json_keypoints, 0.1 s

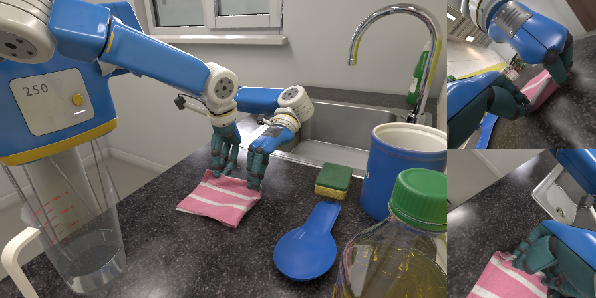R 478 190 27, 3 -42 -91, -8 90 -42, 0, tips 13 32 124, 20 47 124, 4 46 126. L 573 198 26, 3 -43 -90, -7 90 -43, 0, tips 16 -38 125, 22 -52 126, 5 -50 125. Camera 865 -225 384, -59 66 -46, 76 64 -6
{"right": {"points": [473.8, 240.5, 135.6, 478.7, 180.7, 31.2, 477.1, 198.7, 22.7], "thumb": [12.6, 32.0, 124.3], "index": [20.0, 46.8, 124.2], "middle": [4.0, 46.4, 125.5]}, "left": {"points": [568.9, 249.7, 134.0, 572.1, 207.4, 21.3, 573.6, 189.4, 29.8], "thumb": [16.0, -37.7, 125.0], "index": [22.2, -51.6, 126.1], "middle": [4.7, -50.3, 125.2]}}

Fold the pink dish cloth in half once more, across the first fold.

{"right": {"points": [473.6, 239.9, 136.0, 478.6, 180.2, 31.5, 477.0, 198.2, 23.0], "thumb": [16.2, 44.5, 121.1], "index": [19.6, 40.0, 121.2], "middle": [4.8, 42.2, 123.3]}, "left": {"points": [569.0, 248.8, 134.5, 572.1, 206.7, 21.7, 573.6, 188.7, 30.3], "thumb": [15.8, -50.7, 120.8], "index": [20.5, -42.3, 122.3], "middle": [4.2, -46.8, 122.8]}}
